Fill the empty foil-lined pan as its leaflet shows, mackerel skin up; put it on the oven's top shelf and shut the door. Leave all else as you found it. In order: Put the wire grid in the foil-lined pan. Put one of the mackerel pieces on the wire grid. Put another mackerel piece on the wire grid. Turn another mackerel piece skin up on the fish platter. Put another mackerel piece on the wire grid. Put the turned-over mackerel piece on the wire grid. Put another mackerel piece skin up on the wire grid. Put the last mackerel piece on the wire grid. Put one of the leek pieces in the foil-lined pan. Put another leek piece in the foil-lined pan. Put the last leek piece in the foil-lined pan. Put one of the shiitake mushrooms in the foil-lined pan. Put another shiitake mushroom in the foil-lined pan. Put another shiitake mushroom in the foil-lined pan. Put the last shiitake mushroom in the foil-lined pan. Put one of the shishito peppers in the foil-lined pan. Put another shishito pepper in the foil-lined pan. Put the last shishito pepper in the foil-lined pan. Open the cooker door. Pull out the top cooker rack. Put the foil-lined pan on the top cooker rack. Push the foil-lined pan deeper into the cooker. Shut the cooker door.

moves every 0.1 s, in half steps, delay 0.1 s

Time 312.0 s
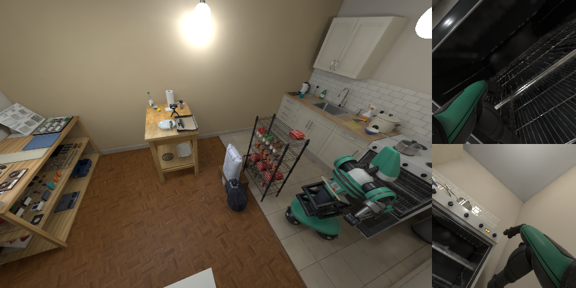C539 R960827443592524532523403508096t515488623i524605624m507606625r490540567l478539559e833825401 L999851583547587516418550473096t516512623i521394624m504394625r488393621l472396602e923806559

hold
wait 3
L499498498
hold
hold
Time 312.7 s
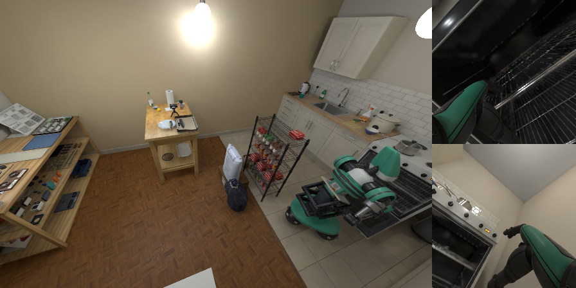C539 R960827443592524532523403508096t515488623i524605624m507606625r490540567l478539559e833825401 L999851583547587516418550473096t516512623i521394624m504394625r488393621l472396602e923806559

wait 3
Ri499500500r500500503l501500501
Ri498500500m499500500r500500520l502497511
Ri497500500m498500500r497522547l500507536 L500498500
Rm498500500r497553550l494538547
Rr497564530l491565528
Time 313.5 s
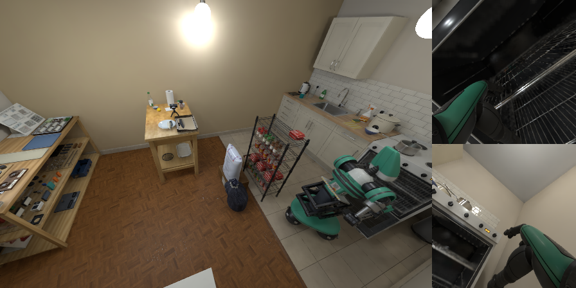C539 R960827443592524532523403508096t515488623i522606624m505606625r490541592l480536576e833825401 L999851583547587516418550473096t516512623i521394624m504394625r488393621l472396602e923806559

Rr501539507l494550507
Rr501517498l499526494
Rr500507498l500510496
Rl500506497
